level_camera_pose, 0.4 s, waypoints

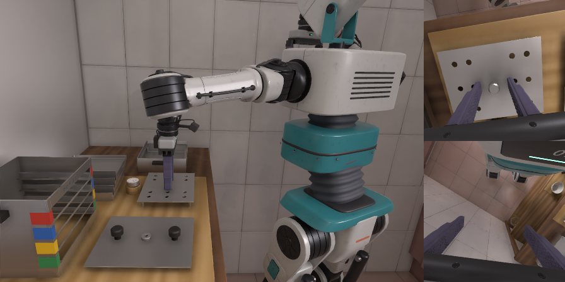R 348 69 1094, 0 100 0, -89 0 -46, 128. L -129 411 835, 0 100 0, 5 0 -100, 56. Base. Camera 460, 1 30 95, 100 -4 0
R587517524500600500411500454128 L468603459500600500505500400056 B500500500

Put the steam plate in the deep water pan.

L468603459500600500506500400016
